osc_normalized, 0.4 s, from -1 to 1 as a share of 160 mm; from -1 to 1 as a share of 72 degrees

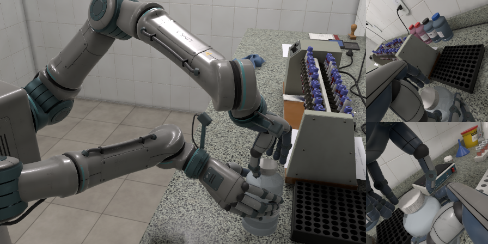R 611 302 96, 57 70 -43, 77 -64 -1, 67, tips 14 6 123, 22 89 123, 4 87 123, -12 87 119, -28 86 105. L 611 300 160, -1 2 -100, -28 -96 -1, 58, tips 15 -12 122, 21 -84 123, 4 -86 123, -12 -83 120, -27 -84 106. Camera 818 -303 589, -49 73 -48, 83 56 0

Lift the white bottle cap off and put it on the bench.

[0.000, -0.001, 0.000, 0.000, 0.000, 0.000, -0.10, 0.009, -0.006, 0.000, 0.000, 0.000, 0.000, 0.000, 0.000, 0.000, 0.000, 0.000, 0.000, 0.000, 0.000, 0.000, -0.007, -0.009, -0.003, 0.000, 0.007, -0.605, -0.20, 0.000, 0.000, 0.000, 0.000, 0.000, 0.000, 0.000, 0.000, 0.000, 0.000, 0.000, 0.000, 0.000, 0.007, 0.000]
